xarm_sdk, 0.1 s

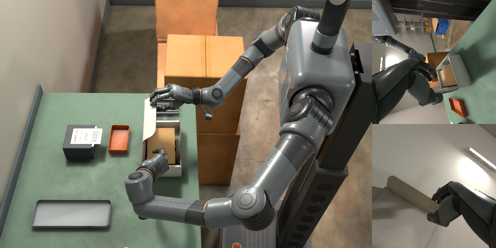R 550 -20 225, 83 25 -50, 50 8 86, 27, tips 16 28 124, 26 71 124, 6 72 124, -13 41 63. L 537 209 178, 48 -60 -64, 78 63 0, 45, tips 17 -16 124, 26 -77 125, 6 -78 125, -15 -78 121. Base. Camera 346 978 1332, 6 -64 -77, -99 -13 3
right.set_servo_cartesian([550.4, -20.4, 224.6, 120.3, -3.0, 104.7])
right.set_gripper_position(240)
right.move_thumb(16.2, 27.8, 123.7)
right.move_index(25.7, 71.0, 123.9)
right.move_middle(5.6, 71.9, 123.9)
right.move_ring(-13.2, 40.7, 62.7)
left.set_servo_cartesian([536.6, 209.4, 178.3, -179.7, 49.9, 129.1])
left.set_gripper_position(395)
left.move_thumb(16.8, -16.3, 123.7)
left.move_index(26.3, -77.0, 124.9)
left.move_middle(5.6, -77.9, 124.6)
left.move_ring(-15.4, -78.2, 121.1)
base.move(0.0, 0.0, 0.0)

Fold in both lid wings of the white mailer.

right.set_servo_cartesian([553.9, -20.4, 232.8, 128.1, -3.6, 104.3])
right.set_gripper_position(223)
right.move_thumb(17.2, 26.1, 123.7)
right.move_index(25.7, 67.6, 125.0)
right.move_middle(5.6, 67.5, 124.9)
right.move_ring(-13.3, 40.1, 66.0)
left.set_servo_cartesian([536.6, 209.5, 178.3, -179.7, 49.9, 129.1])
left.set_gripper_position(396)
left.move_thumb(16.1, -16.1, 123.7)
left.move_index(26.6, -77.0, 124.9)
left.move_middle(5.6, -78.3, 124.6)
left.move_ring(-15.7, -78.2, 121.1)
